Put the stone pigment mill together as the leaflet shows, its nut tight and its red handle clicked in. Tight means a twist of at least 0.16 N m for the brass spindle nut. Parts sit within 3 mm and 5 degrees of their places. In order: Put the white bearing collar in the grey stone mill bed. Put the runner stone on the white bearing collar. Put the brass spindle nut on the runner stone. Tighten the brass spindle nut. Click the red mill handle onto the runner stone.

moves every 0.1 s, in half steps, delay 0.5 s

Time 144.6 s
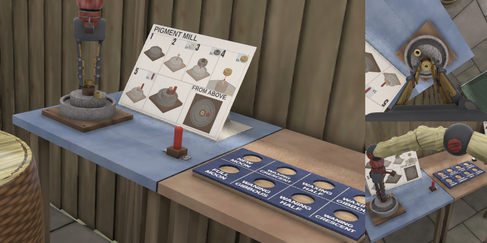C519 R431606635500600500400500501028e415497537

R499496496501616502500
R499496496501616502500
R499496496501616502500
R501496496502616501500
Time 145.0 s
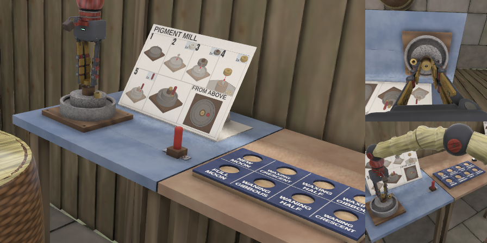C519 R431606635500600499432501574028e415497538

R501496496502614501500
R501496496502614501500
R501496496502614501500
R501496496502614501500
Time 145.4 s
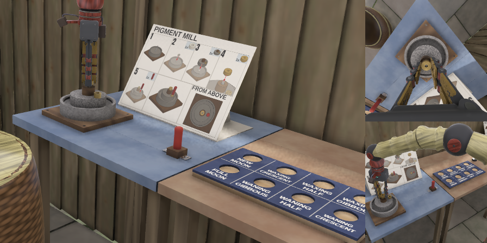C519 R431606635500600499509501600028e415497538

R501496496502608501510
R501496496500570500509
Re499546498
hold
